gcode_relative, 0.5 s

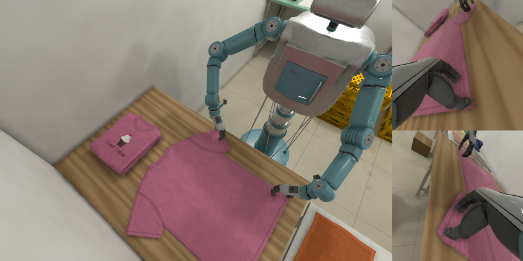R 442 -241 823, 0 0 -100, 53 85 0, 54, tips 15 12 124, 21 81 125, 4 82 125. L 553 222 822, 0 0 -100, -37 93 1, 54, tips 15 -13 124, 21 -81 125, 4 -81 125. Base. Camera 1064 71 1864, -44 -35 -83, -62 79 0

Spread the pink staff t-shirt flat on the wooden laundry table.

T1 G91 G1 X0.2 Y0.5 Z-5.9 A0.0 B0.0 C0.0 S54.3
T2 G91 G1 X1.1 Y-0.9 Z-4.7 A0.0 B0.0 C0.0 S54.2
